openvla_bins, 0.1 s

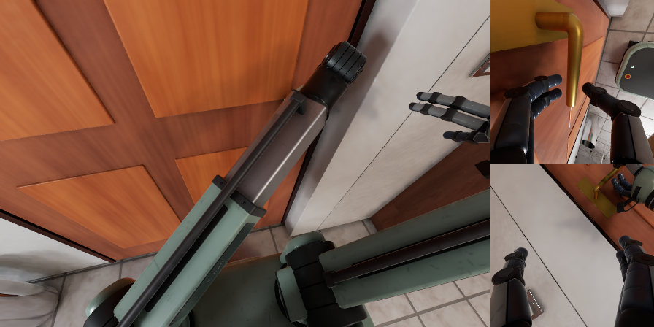R 401 -91 432, -30 -37 88, -82 -38 -44, 126, tips 0 -75 146, 12 74 147, -12 74 147. L 126 -118 612, -22 26 94, 21 95 -21, 29, tips 0 23 145, 12 -22 147, -12 -23 147. Camera 1455, 0 -60 -80

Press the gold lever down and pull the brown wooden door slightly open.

128 128 128 128 128 128 255 128 128 128 128 128 128 128 128 128 128 128 128 128 128 128 40 128 127 128 128 129 128 128 129 128
